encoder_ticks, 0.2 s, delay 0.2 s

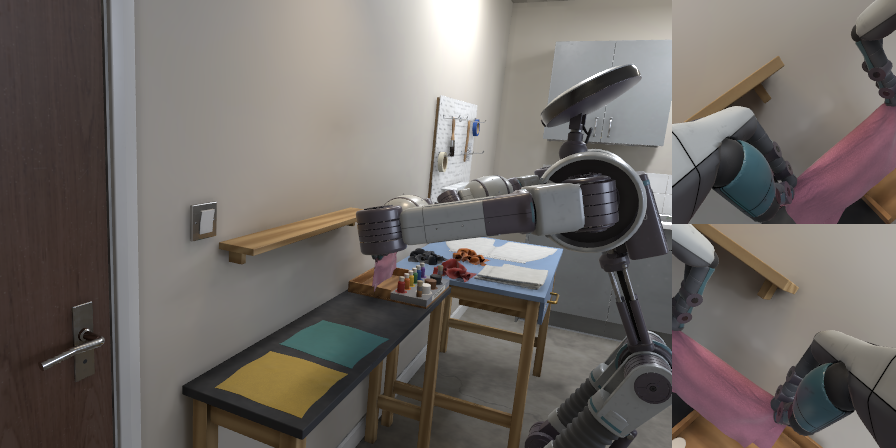R joints 104 76 -97 123 30 -41 66, 692 -321 996, 31 6 -95, 93 16 32, 0, tips 20 49 154, 31 58 153, 6 64 155. L joints 99 25 -92 115 21 -81 86, 696 -117 996, 31 -6 -95, -93 17 -32, 0, tips 20 -46 151, 30 -56 153, 5 -57 152. Torso joints 487. Base. Camera 51 1520 1437, 44 -88 -19, -89 -46 6
3229,2917,939,3445,2385,1583,2800,0,20,49,154,31,58,153,6,64,155,3177,2329,1000,3358,2286,1127,3025,0,20,-46,151,30,-56,153,5,-57,152,487,0,0,2048

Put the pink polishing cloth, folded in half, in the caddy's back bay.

3247,2830,935,3478,2399,1462,2847,0,25,80,141,28,42,146,7,54,150,3185,2433,1005,3415,2333,1166,2995,0,25,-68,142,28,-42,145,6,-51,149,487,0,0,2048
